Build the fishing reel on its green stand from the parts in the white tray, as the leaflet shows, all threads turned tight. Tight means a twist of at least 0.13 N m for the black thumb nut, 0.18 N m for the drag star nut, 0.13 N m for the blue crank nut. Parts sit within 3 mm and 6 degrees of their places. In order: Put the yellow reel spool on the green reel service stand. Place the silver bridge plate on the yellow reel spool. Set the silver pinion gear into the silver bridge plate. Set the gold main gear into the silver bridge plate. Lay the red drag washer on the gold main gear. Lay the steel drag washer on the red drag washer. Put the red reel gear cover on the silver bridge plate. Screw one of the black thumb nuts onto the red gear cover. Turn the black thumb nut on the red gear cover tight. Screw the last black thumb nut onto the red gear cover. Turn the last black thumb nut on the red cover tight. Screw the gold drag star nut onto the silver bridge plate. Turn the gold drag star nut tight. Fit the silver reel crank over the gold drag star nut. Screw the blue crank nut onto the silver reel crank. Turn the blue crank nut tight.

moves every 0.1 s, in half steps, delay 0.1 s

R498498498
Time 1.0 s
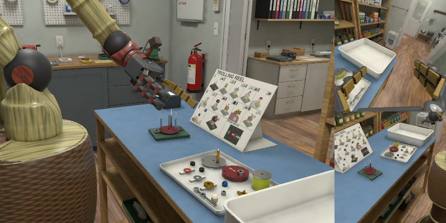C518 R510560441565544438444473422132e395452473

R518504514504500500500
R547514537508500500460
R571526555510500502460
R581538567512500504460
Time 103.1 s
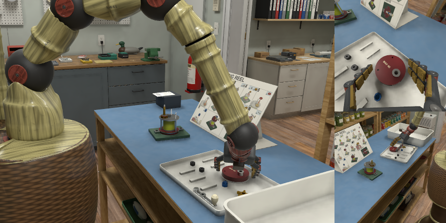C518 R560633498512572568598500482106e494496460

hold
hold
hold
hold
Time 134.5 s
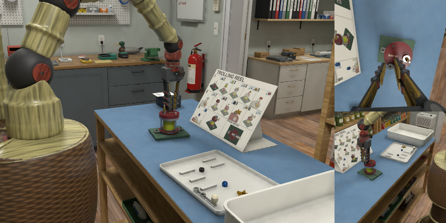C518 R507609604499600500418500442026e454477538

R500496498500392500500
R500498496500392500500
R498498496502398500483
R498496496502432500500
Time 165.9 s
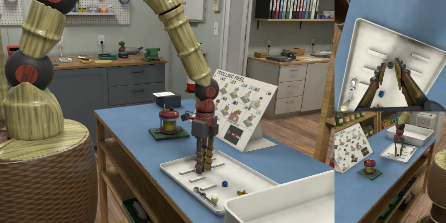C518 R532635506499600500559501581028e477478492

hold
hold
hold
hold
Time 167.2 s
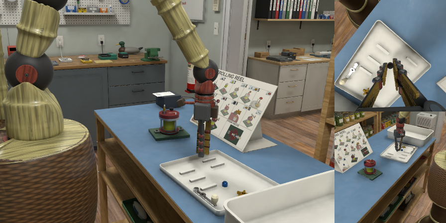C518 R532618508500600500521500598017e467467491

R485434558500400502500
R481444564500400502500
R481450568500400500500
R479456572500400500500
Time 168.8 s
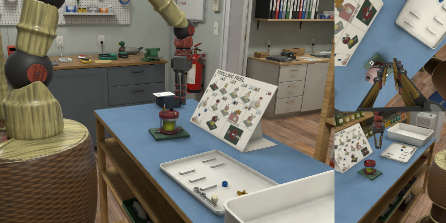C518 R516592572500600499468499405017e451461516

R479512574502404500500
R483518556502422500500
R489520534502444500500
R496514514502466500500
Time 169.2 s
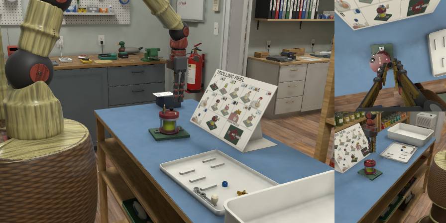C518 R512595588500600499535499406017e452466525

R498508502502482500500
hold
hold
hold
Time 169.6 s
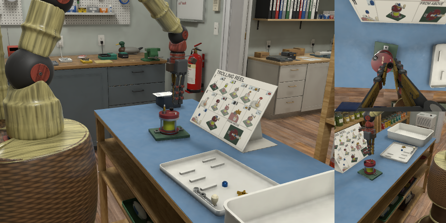C518 R511598590499600500551500414017e452468527

hold
hold
R502498494
hold
R500496496
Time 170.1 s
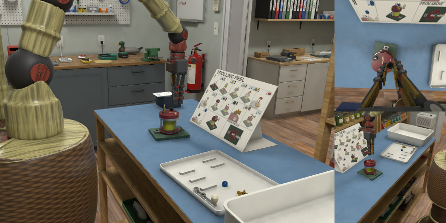C518 R511598590499600500551500414017e452468527

hold
hold
R498508496
R498522496
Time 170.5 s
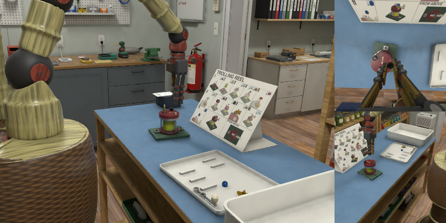C518 R511598590500600500551500414017e452468527

R498532498
R500530498
R498524496
R498514496
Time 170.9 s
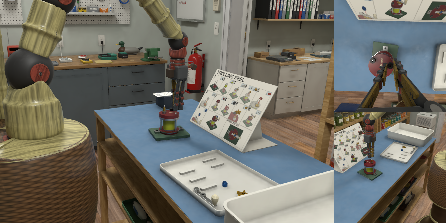C518 R511605590499600500551500414017e454471529

R498508496
R500506498
R500504498
R500502498
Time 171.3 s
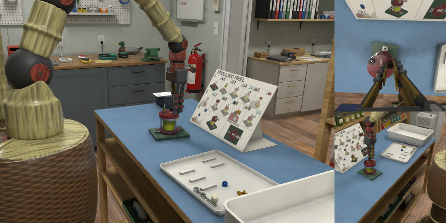C518 R511608590499600500551500414017e455472530

hold
hold
hold
R498500496
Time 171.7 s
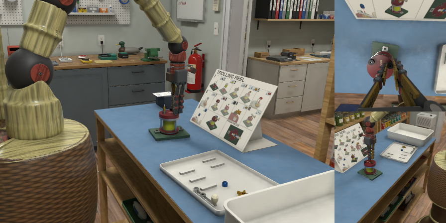C518 R511608590499600500551500414016e455473530

R498502496
R500502498
hold
hold
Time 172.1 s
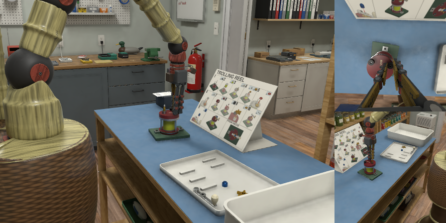C518 R511609590499600500551500414016e455473530

R500500496500546500500
R500500496500590500500
R500500496500608500500
R500500496500610500500
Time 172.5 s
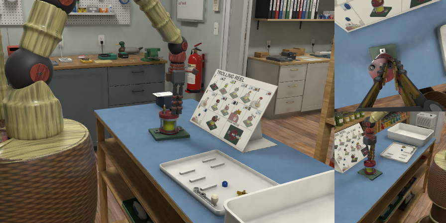C518 R511609590500600500511500401016e455473530

R500500496500610500500
R500500496500610500500
R500500496500612500500
R500498496500612500500
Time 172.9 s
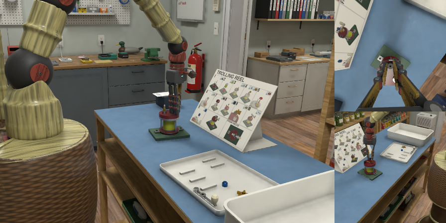C518 R511609590500600500435500424016e455473530

R498498496500610500500
R498498496500610500500
R498498496500610500500
R498498496500610500500
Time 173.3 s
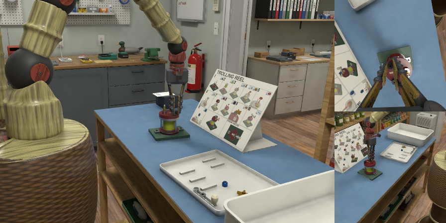C518 R511609590500600500400500497016e455473530

R498498494500608502500
R498498494500608502500
R498498496500610500500
R498498496500610500500
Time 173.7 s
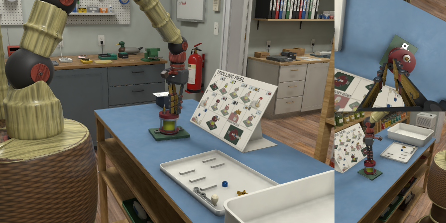C518 R511609590500600500430500571016e455473530

R498498496500610500500
R498498496500608500500
R498498496500608500500
R498498496500610502500
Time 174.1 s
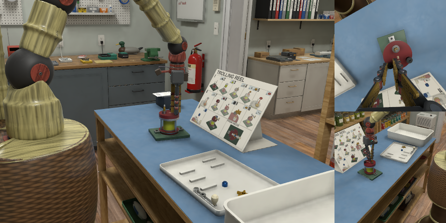C518 R511609590500600499504501600016e455473530

R498498496500610502500
R498498496500610500500
R498498496500608500500
R498498496500608500500
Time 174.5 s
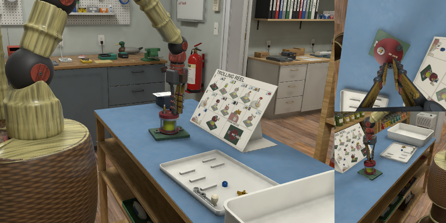C518 R511609590500600500576501565016e455473530

R498498496500610500500
R498498496500610500500
R498498496500610500500
R498498496500602500510
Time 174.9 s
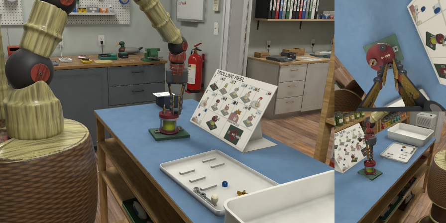C518 R511609590500600500599500489016e455473530

R498498496500566500500
R498498496500528500500
R498498496500508500500
hold
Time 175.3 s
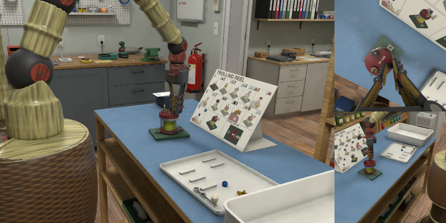C518 R511609590500600500586500449016e455473530

hold
hold
hold
hold
R500496498500454500500
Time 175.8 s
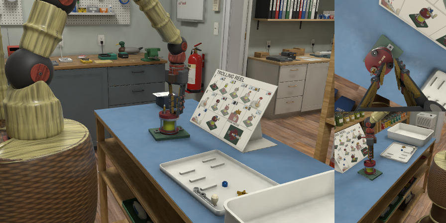C518 R511609590500600500586500449026e455473530

R500496498500410500500
R500496498500392500500
R500496496500392500500
R500496496502392500500
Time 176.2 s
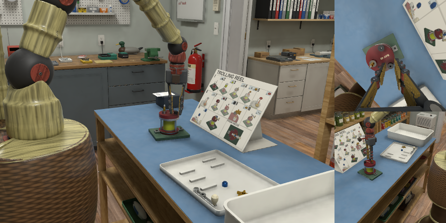C518 R511609590500600500600500500026e455473530

R498496496502392500500
R498496496500390500500
R500496496500390500500
R500496498500392500500
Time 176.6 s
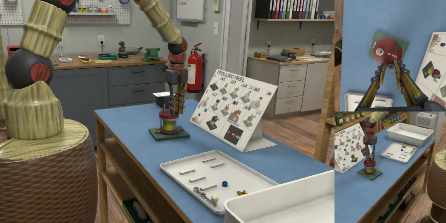C518 R511609590500600500568500573026e455473530

R500496498500392500500
R500496498500392500500
R500496496500392500500
R500496496500392500500
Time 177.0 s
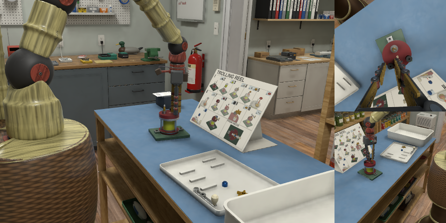C518 R511609590499600499494500600026e455473530

R500496498500392500500
R500498498502390500500
R500498498502390500500
R500496496500392498500
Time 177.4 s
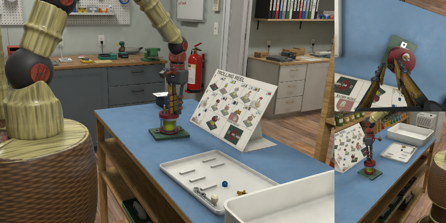C518 R511609590499600500423500563026e455473530

R500496498500392498500
R498496498500392500500
R498496498500392500500
R498496498500392500500
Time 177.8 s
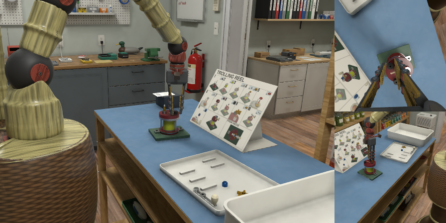C518 R511609590500600500401500487026e455473530

R498496498500392500500
R500496498502390500500
R500496496502390500500
R498498496500392500500
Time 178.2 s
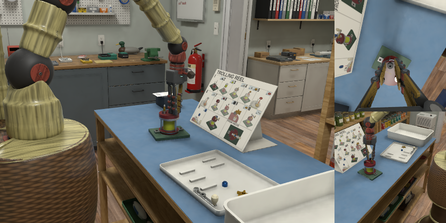C518 R511609590500600500442500419026e455473530

R498496498500400498483
R500496498500434498500
R500496496500472500500
R498496496500492500500
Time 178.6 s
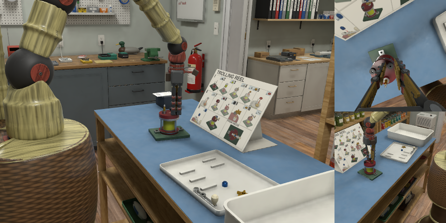C518 R511609590500600500506500400026e455473530

hold
hold
hold
hold
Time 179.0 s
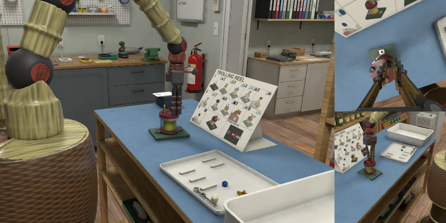C518 R511609590500600500510500400017e455473530

R500496496
hold
hold
R500496496500546500500
